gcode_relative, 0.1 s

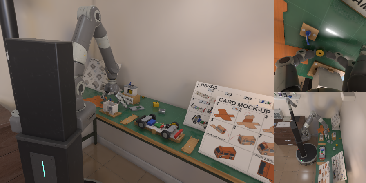R 490 -71 14, 0 0 -100, -4 -100 0, 33, tips 0 -29 158, 30 125 157, 0 27 160, -30 125 157. Base. Camera -641 -450 539, 93 15 -33, 19 -98 7

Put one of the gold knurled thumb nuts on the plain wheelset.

G91 G1 X0.0 Y0.0 Z0.0 A0.0 B0.0 C0.0 S27.2
M100 (thumb) 0.0 4.0 -0.1
M100 (middle) 0.0 -4.8 -0.2
